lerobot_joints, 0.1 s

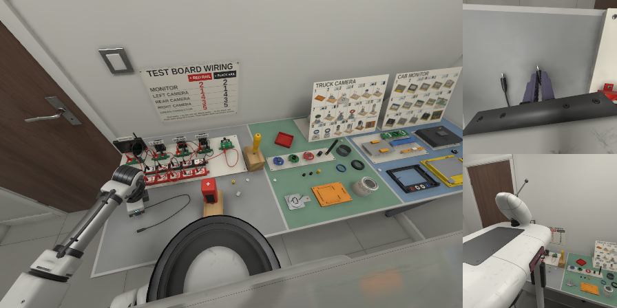R joints -102 80 105 123 -60 -95 50, 520 311 16, -9 30 -95, 96 29 0, 8. Torso joints 669. Base. Head -11 52. Camera 243 -15 653, 60 -12 -79, -20 -98 0
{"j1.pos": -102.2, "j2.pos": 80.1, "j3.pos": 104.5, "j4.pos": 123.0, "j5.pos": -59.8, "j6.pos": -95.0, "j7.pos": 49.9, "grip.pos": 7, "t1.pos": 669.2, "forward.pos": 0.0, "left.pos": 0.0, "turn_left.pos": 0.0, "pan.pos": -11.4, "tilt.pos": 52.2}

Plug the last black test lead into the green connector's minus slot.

{"j1.pos": -101.8, "j2.pos": 82.2, "j3.pos": 100.2, "j4.pos": 125.3, "j5.pos": -63.7, "j6.pos": -97.8, "j7.pos": 50.2, "grip.pos": 0, "t1.pos": 669.2, "forward.pos": 0.0, "left.pos": 0.0, "turn_left.pos": 0.0, "pan.pos": -11.3, "tilt.pos": 52.2}
